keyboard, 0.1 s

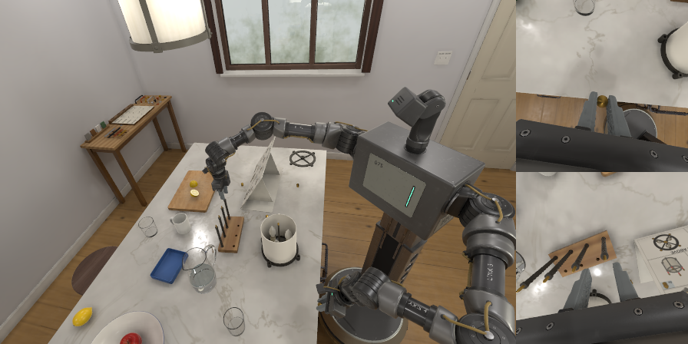R -256 924 945, 1 100 -1, 26 0 96, 34. L 139 969 402, -45 88 16, 33 0 94, 16. Base. Camera 1153, -6 64 77, 100 9 0

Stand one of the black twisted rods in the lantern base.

R> a2 w1 e1 L> x16
